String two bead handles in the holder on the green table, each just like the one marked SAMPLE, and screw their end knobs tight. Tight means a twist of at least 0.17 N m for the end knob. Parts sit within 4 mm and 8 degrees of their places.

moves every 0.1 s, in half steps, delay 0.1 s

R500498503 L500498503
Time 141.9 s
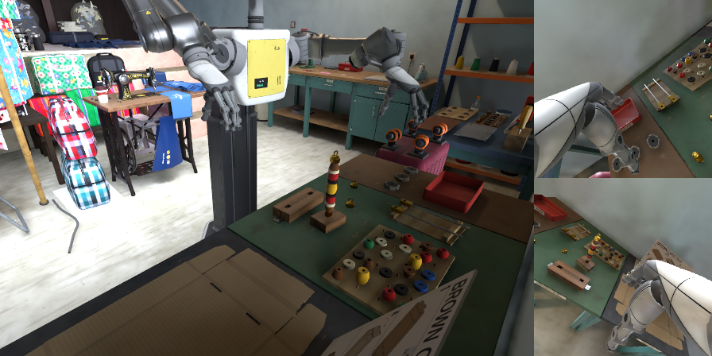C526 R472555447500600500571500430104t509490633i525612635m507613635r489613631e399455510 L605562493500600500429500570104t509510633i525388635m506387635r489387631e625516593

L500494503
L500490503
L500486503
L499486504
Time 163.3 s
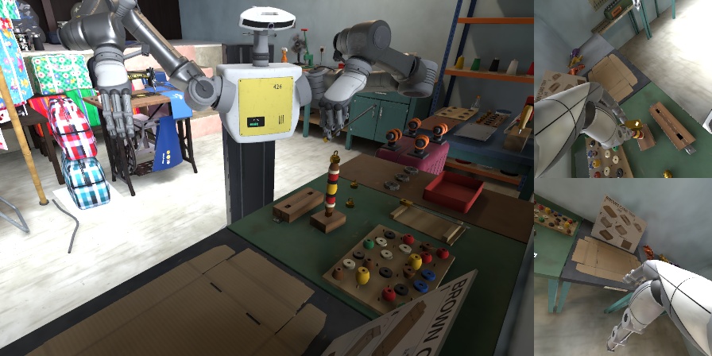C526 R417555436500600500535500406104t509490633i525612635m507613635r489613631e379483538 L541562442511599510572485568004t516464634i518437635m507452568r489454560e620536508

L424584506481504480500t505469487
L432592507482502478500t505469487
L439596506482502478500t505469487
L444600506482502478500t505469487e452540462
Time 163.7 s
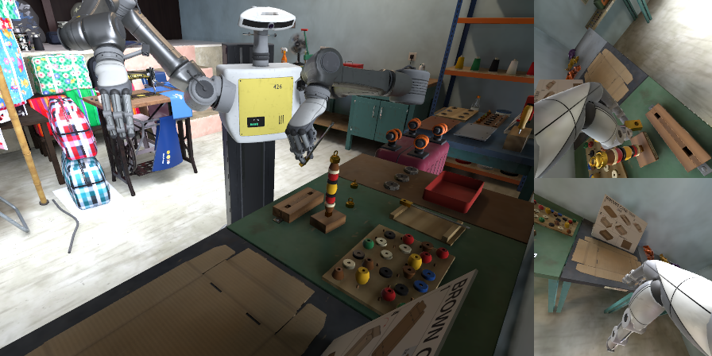C526 R417555436500600500535500406104t509490633i525612635m507613635r489613631e379483538 L526579443526596498570482569004t516464634i518437635m507452568r489454560e611540499

L455600507483502481500t505469487
L466596506484502481500t505469487
L480578506487502485500t505469487
L489554504490502489500t505469487
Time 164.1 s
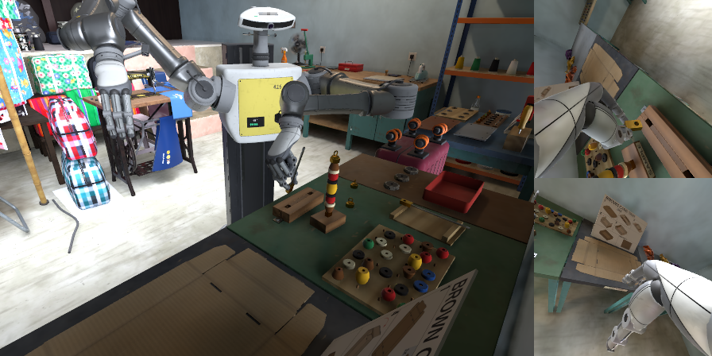C526 R417555436500600500535500406104t509490633i525612635m507613635r489613631e379483538 L518599443540591487569480570004t516464634i518437635m507452568r489454560e601549492

L496528503
L501510503497500496500
L504502502498500499500
hold
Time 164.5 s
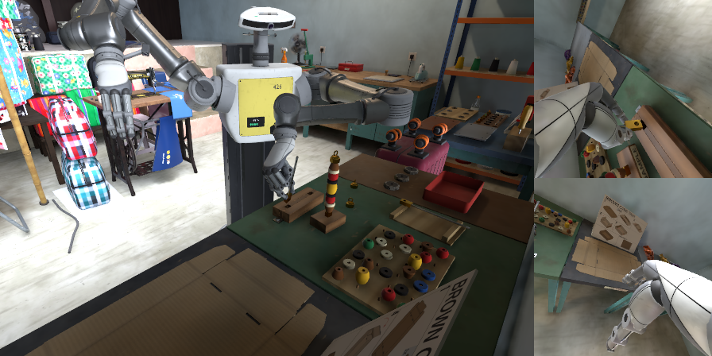C526 R417555436500600500535500406104t509490633i525612635m507613635r489613631e379483538 L517604443544589484568479570004t516464634i518437635m507452568r489454560e598554490

hold
hold
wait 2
L501498503498500499500
L501500503496500498500
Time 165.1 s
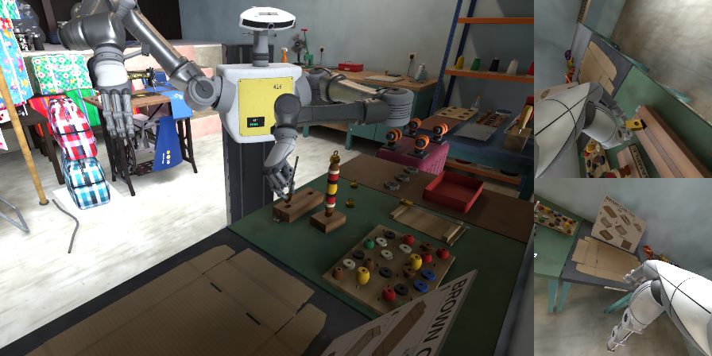C526 R417555436500600500535500406104t509490633i525612635m507613635r489613631e379483538 L517605443543589483568480570004t516464634i518437635m507452568r489454560e599554491

L503502504494498499500
L503504504494498499500
L503504504494498499500
L501504503492498498500
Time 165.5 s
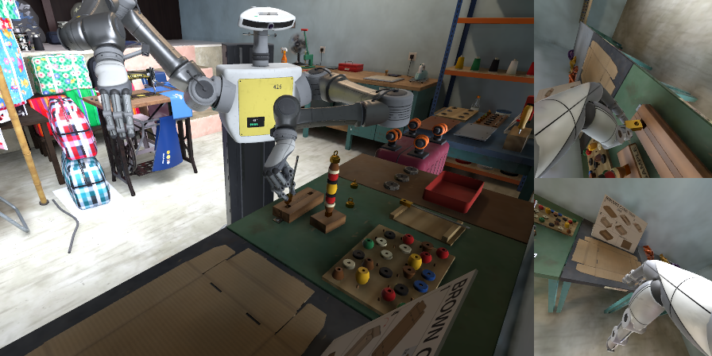C526 R417555436500600500535500406104t509490633i525612635m507613635r489613631e379483538 L517605443544588481567482572004t516464634i518437635m507452568r489454560e599555491

L500506504492498498500
L500506504495498497500
L503506504
L504504502498500499500
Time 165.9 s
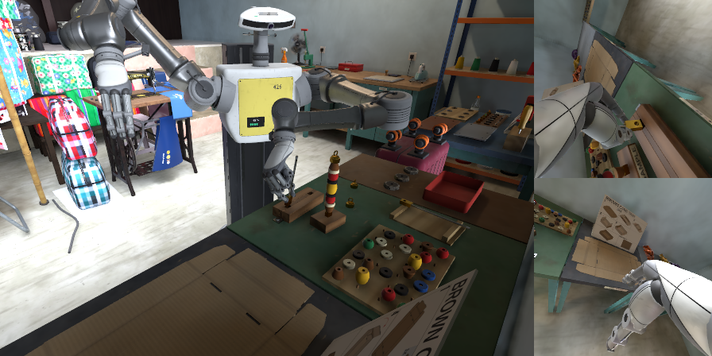C526 R417555436500600500535500406104t509490633i525612635m507613635r489613631e379483538 L517607443546586478566484573004t516464634i518437635m507452568r489454560e598556491

L505502498
L504500497498500499500
L500500500488500497500
L497502507476500495500
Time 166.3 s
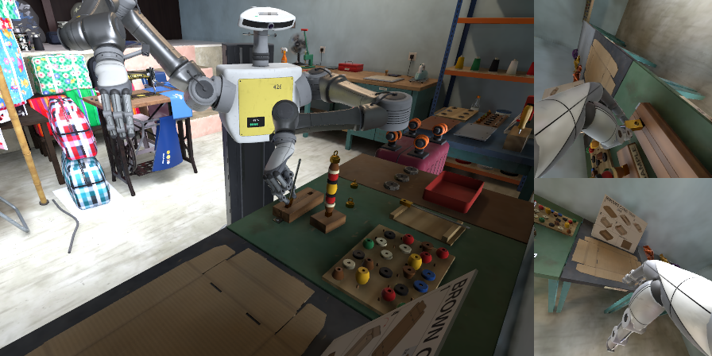C526 R417555436500600500535500406104t509490633i525612635m507613635r489613631e379483538 L518608442546585476566485574004t516464634i518437635m507452568r489454560e598557491

L494502513466500493500
L494504517463500489500
L495506520463500489500e477520491
L496508518464500492500e481520493
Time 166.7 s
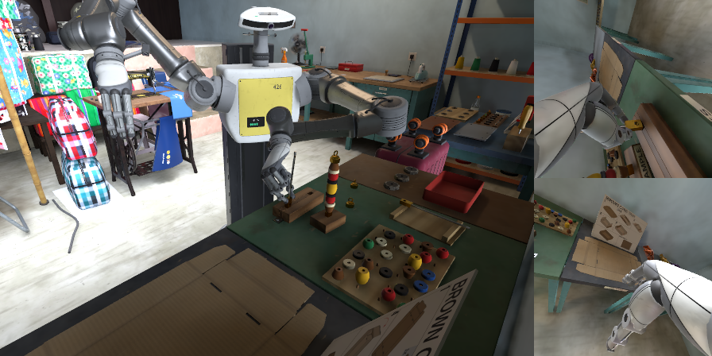C526 R417555436500600500535500406104t509490633i525612635m507613635r489613631e379483538 L517608444551575458566498575004t516464634i518437635m507452568r489454560e596561490

L498504513476500495500
hold
hold
hold
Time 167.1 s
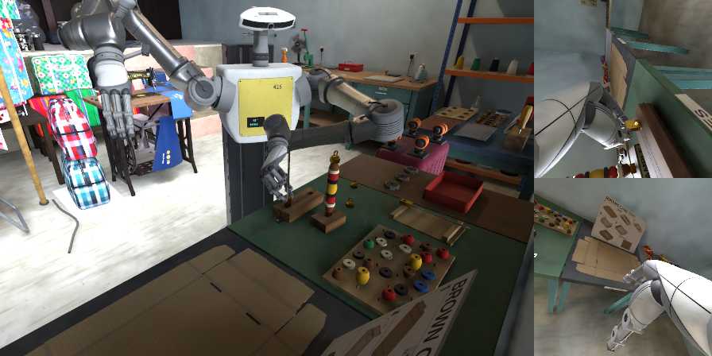C526 R417555436500600500535500406104t509490633i525612635m507613635r489613631e379483538 L517609445553567448566507575004t516464634i518437635m507452568r489454560e594564489

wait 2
Lt507468487
L500498500
L500498500498500499500
L502498501
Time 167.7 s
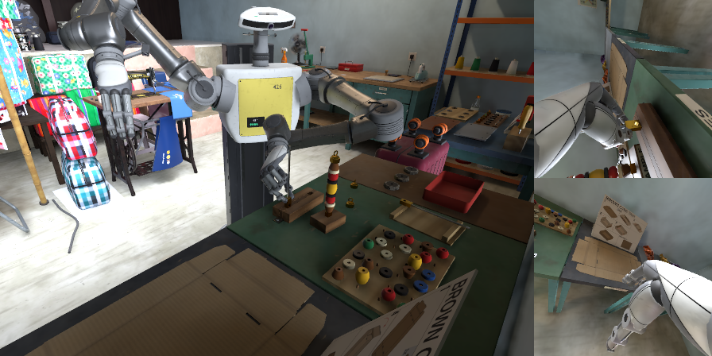C526 R417555436500600500535500406104t509490633i525612635m507613635r489613631e379483538 L517609445553567448566506575004t516465634i518437635m507452568r489454560e594564489

hold
Lt508468486
L501504503500500500500t508468486
L501512503t508468486
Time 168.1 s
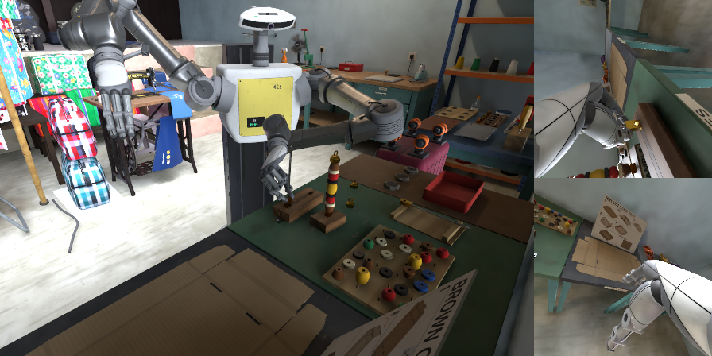C526 R417555436500600500535500406104t509490633i525612635m507613635r489613631e379483538 L517609445553566448566506575004t516465634i518437635m507452568r489454560e594564489

L501518503t508468487
L503520504t508468487i505531485
L503516504t508468487
Lt508468486
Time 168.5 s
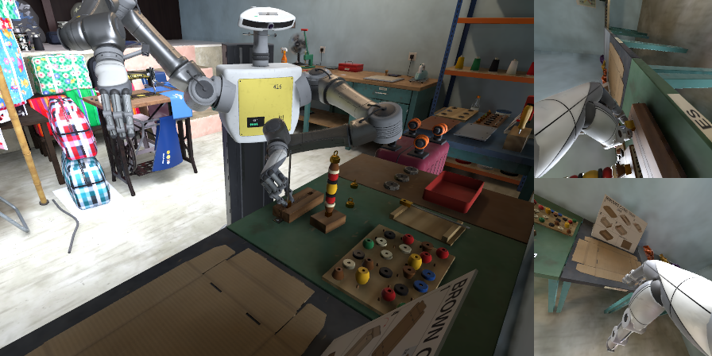C526 R417555436500600500535500406104t509490633i525612635m507613635r489613631e379483538 L517613445553566448566506575004t516465634i518437635m507452568r489454560e594566489

L501500503t508468486i506530485
Lt508468486
Lt508468486
Lt504483495i503516494
Lt500501500i500501500
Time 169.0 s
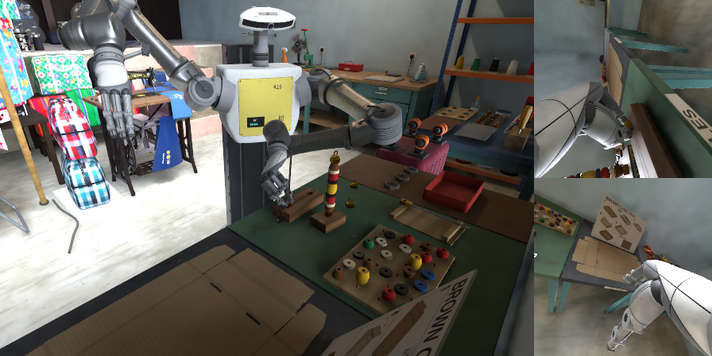C526 R417555436500600500535500406104t509490633i525612635m507613635r489613631e379483538 L517613445553566448566506575004t516465634i517437635m507452568r489454560e594567489

Li500499500
hold
Lt500500499i500499500
hold
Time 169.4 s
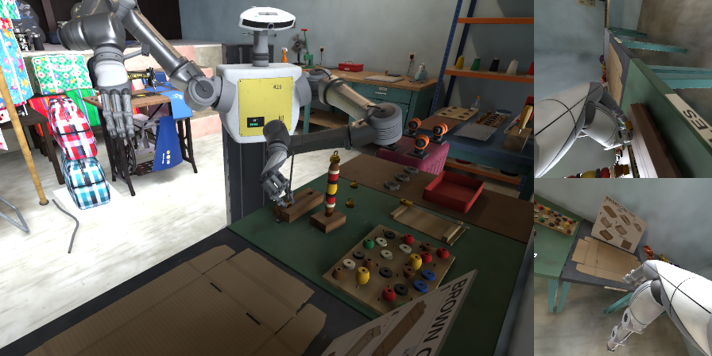C526 R417555436500600500535500406104t509490633i525612635m507613635r489613631e379483538 L517613445553566448566506575007t516467634i517435636m507452568r489454560e594567489

Lt499504500i499495500m500500501r500500501
Lt499507500i499491499m500500502r500502505
Lt498510500i499488499m500501508r500503507
Lt499506500m500501505r500503507
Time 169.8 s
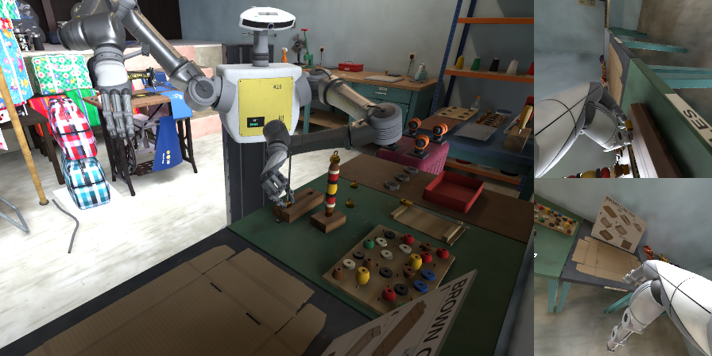C526 R417555436500600500535500406104t509490633i525612635m507613635r489613631e379483538 L517613445553566448566506575013t515470634i517431636m507452569r489454561e594567489

Li500496500m500503505r500501506
Lm500501504r500500504
L497494505m500500506
L492488512r500500502
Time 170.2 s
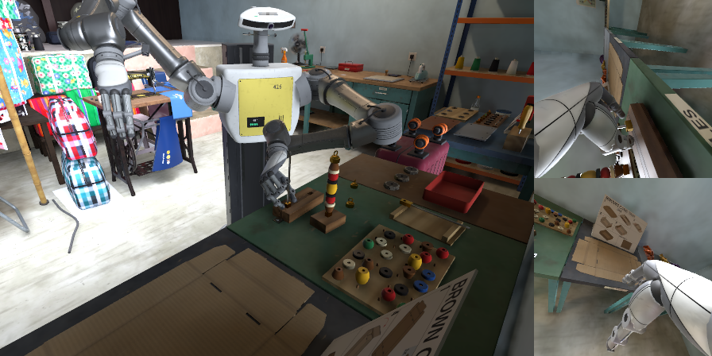C526 R417555436500600500535500406104t509490633i525612635m507613635r489613631e379483538 L517613445553566448566506575022t514476634i516422635m507454576r489457570e594567489

L483476516501500503500m500499502r500500501
L473464520503498504500m500499501
L463454507505496509500e472480484
L457448479508494515500
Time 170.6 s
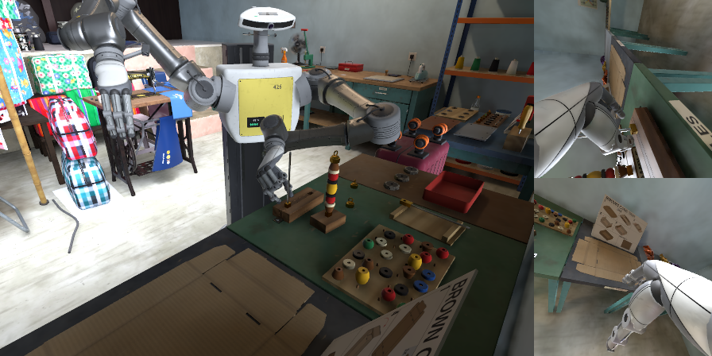C526 R417555436500600500535500406104t509490633i525612635m507613635r489613631e379483538 L513609448553568449565507575022t514476634i516422635m507453580r489457571e591566488

L456446448511492519500
L461448424512490521500
L465450410513490524500
L471452402512490526500e474480490
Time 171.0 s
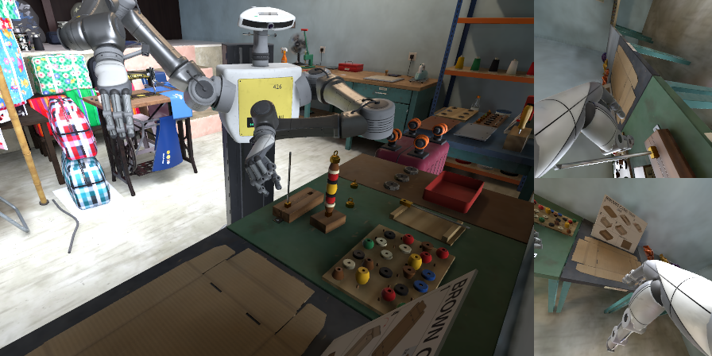C526 R416555436500600500535500406104t509490633i525612635m507613635r489613631e379483538 L505600441548576456561508579023t514476634i516422635m507453580r489457571e584561485

L481454400512490526500
L492456396511492528500
L505456396511492528500
L519458396510490525500
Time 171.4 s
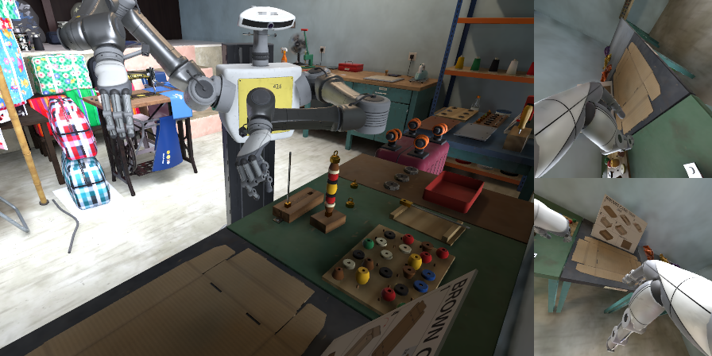C526 R416555436500600500535500406104t509490633i525612635m507613635r489613631e379483538 L499591418535588469552509585023t514476634i516422635m507453580r489457571e579557483

L535458399510490525500
L549460406510490525500e493480497
L567464415510490525500e504482502
L585468425510490525500e511486501
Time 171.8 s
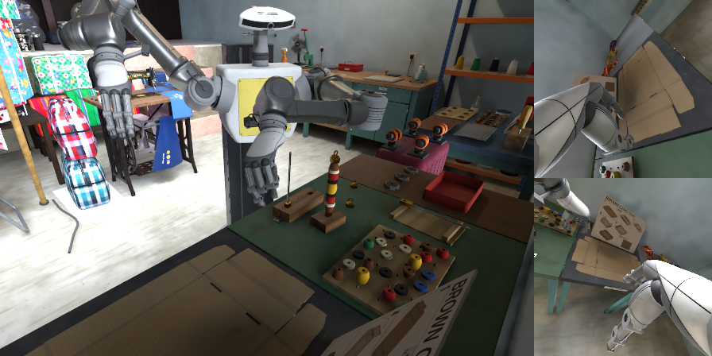C526 R417555435500600500535500406104t509490633i525612635m507613635r489613631e379483538 L503584400523595479545508589023t514476634i516422635m507453580r489457571e575554482

Re498502495 L596474437512490526500e520490505
L605480452512490526500
L612482465510488525500
L614490475510488525500
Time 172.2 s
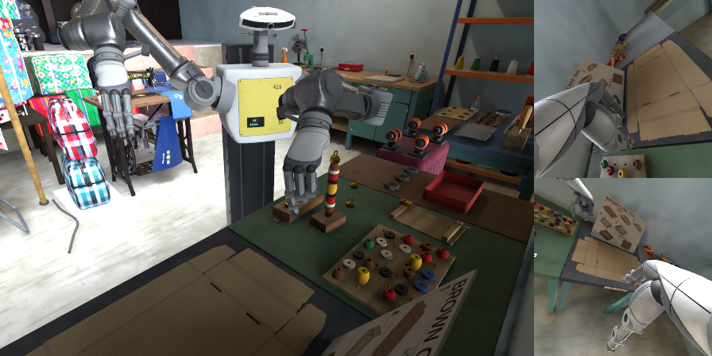C526 R417555435500600500535500406104t509490633i525612635m507613635r489613631e379483538 L521578385505600491536506593023t514476634i516422635m507453580r489457571e579551483

L617496483513490524500
L616502489513490524500
L608512492512490521500
L596522495510490520500
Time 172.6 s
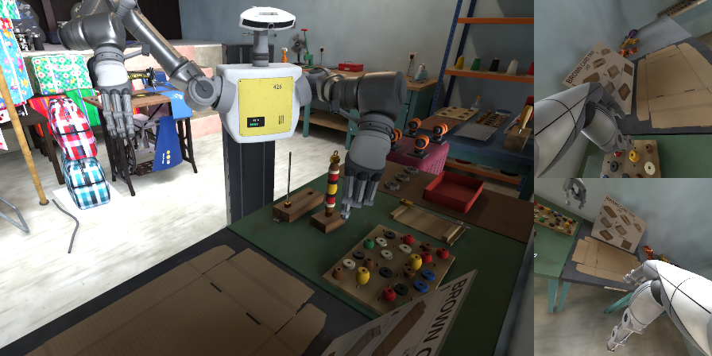C526 R417555436500600500535500406104t509490633i525612635m507613635r489613631e379483538 L544577381487599500528503596023t514476634i516422635m507453580r489457571e587551485

L569528495510492516500
L540526495506494510500
L516516499502498505500
L505506503
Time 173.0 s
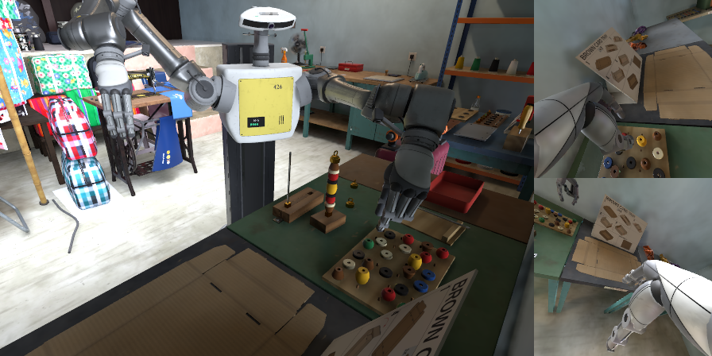C526 R417555436500600500535500406104t509490633i525612635m507613635r489613631e379483538 L558582379476597506523500597023t514476634i516422635m507453580r489457571e588553486

L503500504
hold
hold
hold
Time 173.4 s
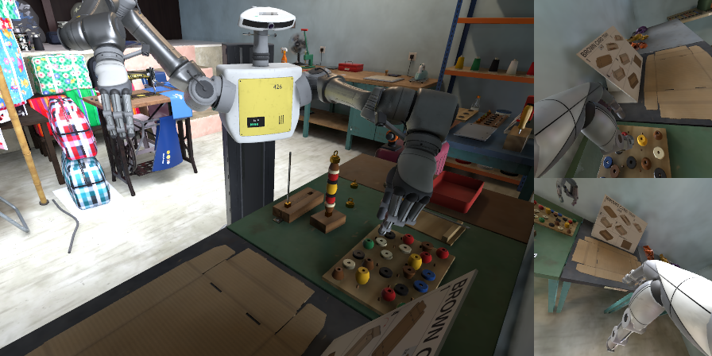C526 R417555436500600500535500406104t509490633i525612635m507613635r489613631e379483538 L559584379475597506523500597023t514476634i516422635m507453580r489457571e588553486

hold
L499496506
hold
hold
hold
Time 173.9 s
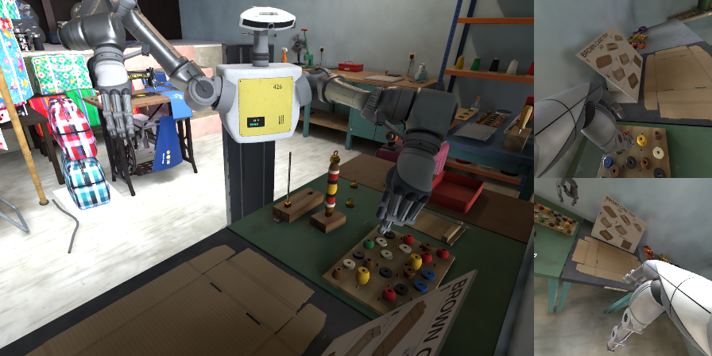C526 R417555436500600500535500406104t509490633i525612635m507613635r489613631e379483538 L559583379475597506522500597023t514476634i516422635m507453580r489457571e589554486

L511502510500498500500
L525506517501494503500
L549514528501490503500e551520527
L569520537500486504500e571530541
L586526548500482504500e583538553
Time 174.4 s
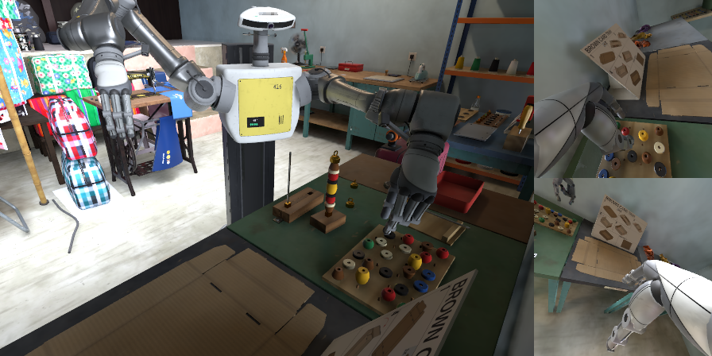C526 R416555435500600500535500406104t509490633i525612635m507613635r489613631e379483538 L564585381474596505519500598023t514476634i516422635m507453580r489457571e595556489

L592530553499480506500e583542558
L596530555501478507500e578538564
L596532555501478507500e570534562
L597532553501480507500e563528563
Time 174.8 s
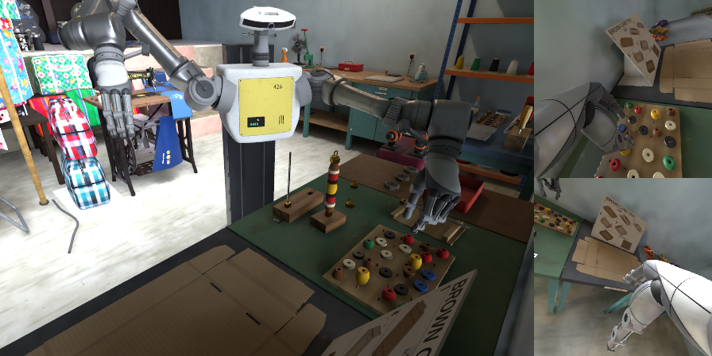C526 R417555436500600500535500406104t509490633i525612635m507613635r489613631e379483538 L582591391470595501504501600023t514476634i516422635m507453580r489457571e613564501

L593534551501480507500e553532561
L582544546502480505500e542534556
L564550537500482504500e533530547
L540542523500488504500e517526530
